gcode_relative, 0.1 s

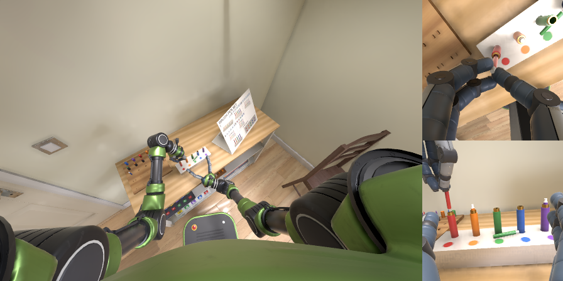R 471 16 99, 85 45 26, 47 -88 0, 126, tips 0 -75 146, 12 74 147, -12 74 147. L 499 133 146, 9 8 -99, -21 -97 -10, 0, tips 0 8 144, 12 -8 147, -12 -1 144. Base. Camera 102 -10 939, 54 -8 -84, -15 -99 0

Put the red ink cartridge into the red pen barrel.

T2 G91 G1 X-0.1 Y-0.9 Z-0.7 A0.0 B0.0 C0.0 S0.3
